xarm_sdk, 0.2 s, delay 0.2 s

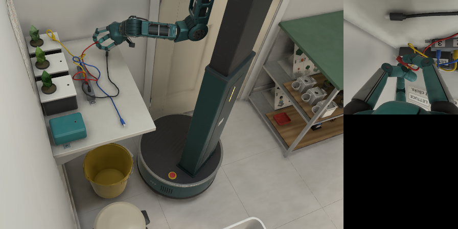R 408 242 91, 69 41 -60, -29 91 28, 19, tips 0 27 115, 11 7 150, -12 7 150. Base. Camera -451 998 1060, 30 -54 -79, -78 -61 12
arm.set_servo_cartesian([408.1, 241.6, 91.4, 155.0, 48.1, 178.5])
arm.set_gripper_position(109)
arm.move_thumb(0.0, 26.8, 115.2)
arm.move_index(11.4, 6.6, 150.2)
arm.move_middle(-11.6, 6.7, 149.7)
base.move(0.0, 0.0, 0.0)

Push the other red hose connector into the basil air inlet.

arm.set_servo_cartesian([335.8, 280.0, 123.3, 122.6, 36.9, 148.1])
arm.set_gripper_position(26)
arm.move_thumb(0.0, 26.9, 115.1)
arm.move_index(-5.5, -3.1, 139.1)
arm.move_middle(5.4, -3.0, 138.6)
base.move(-0.1, 0.0, 0.0)
